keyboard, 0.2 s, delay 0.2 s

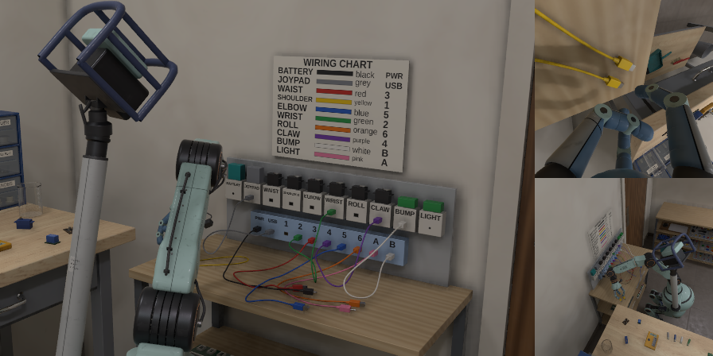R -278 591 1750, -49 85 -20, -79 -53 -32, 38, tips 0 29 102, 23 13 147, -22 13 146. Base. Camera 652, 0 22 98, 100 -1 0

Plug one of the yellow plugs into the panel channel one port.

> d4 f18 w2 e3 x1
